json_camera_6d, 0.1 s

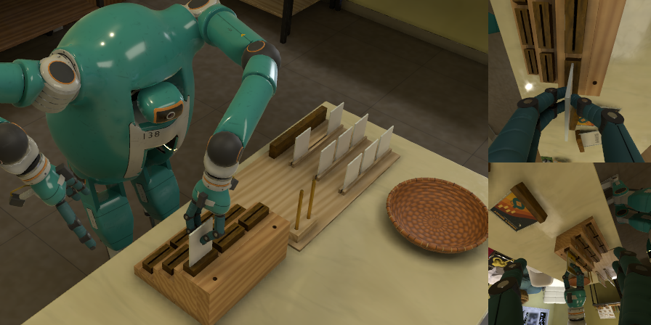R -318 107 1301, 41 60 68, -31 -61 73, 126, tips 0 -75 146, 12 74 147, -12 74 147. L -94 164 1448, -23 82 52, 76 49 -43, 0, tips 0 7 145, 12 -7 146, -12 -7 146. Base. Camera 2025, 5 -77 -64
{"right": {"position": [-0.318, 0.107, 1.301], "rotation": [-0.857, 0.511, 0.065, -0.311, -0.613, 0.727], "gripper": 0.126, "thumb": [0.000, -0.075, 0.146], "index": [0.012, 0.074, 0.147], "middle": [-0.012, 0.074, 0.147]}, "left": {"position": [-0.094, 0.164, 1.448], "rotation": [0.611, -0.297, 0.734, 0.757, 0.492, -0.431], "gripper": 0.000, "thumb": [0.000, 0.007, 0.145], "index": [0.012, -0.007, 0.146], "middle": [-0.012, -0.007, 0.146]}, "base": [0.000, 0.000, 0.000]}

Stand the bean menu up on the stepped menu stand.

{"right": {"position": [-0.318, 0.108, 1.301], "rotation": [-0.857, 0.511, 0.065, -0.311, -0.613, 0.726], "gripper": 0.126, "thumb": [0.000, -0.075, 0.146], "index": [0.012, 0.074, 0.147], "middle": [-0.012, 0.074, 0.147]}, "left": {"position": [-0.094, 0.168, 1.451], "rotation": [0.611, -0.297, 0.734, 0.756, 0.492, -0.431], "gripper": 0.000, "thumb": [0.000, -0.016, 0.132], "index": [0.012, 0.011, 0.137], "middle": [-0.012, 0.013, 0.136]}, "base": [0.000, 0.000, 0.000]}
